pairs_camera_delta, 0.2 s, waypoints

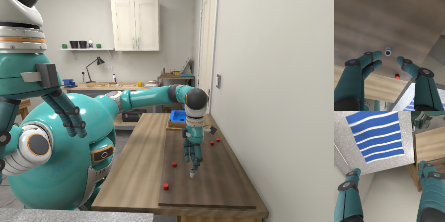R -198 60 291, 1 95 30, 25 -29 92, 126, tips 0 -75 146, 12 74 147, -12 74 147. L 95 185 656, 0 96 30, 21 29 -93, 32, tips 0 25 146, 12 -24 147, -12 -24 147. Base. Camera 454, 0 -95 -30

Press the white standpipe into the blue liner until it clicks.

R: position x=+0 y=+0 z=+0 | L: position x=-1 y=+1 z=+1 grip=+1 thumb thumb_x=+0 thumb_y=+0 thumb_z=+0 index index_x=+0 index_y=-1 index_z=+0 middle middle_x=+0 middle_y=-1 middle_z=+0
